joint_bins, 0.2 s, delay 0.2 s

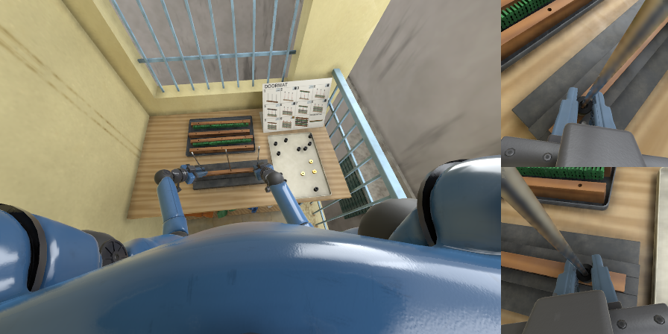R joints -16 -10 92 5 -37 -7, 503 -85 78, 67 24 -70, 34 -94 0, 20. L joints 21 1 81 46 -76 -86, 500 215 81, 40 -59 -70, -82 -57 0, 20. Torso joints 773. Base. Camera 92 -6 918, 44 -4 -90, -10 -100 0

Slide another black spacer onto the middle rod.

128 128 128 128 128 128 96 128 128 128 128 128 128 94 128 128 128 128
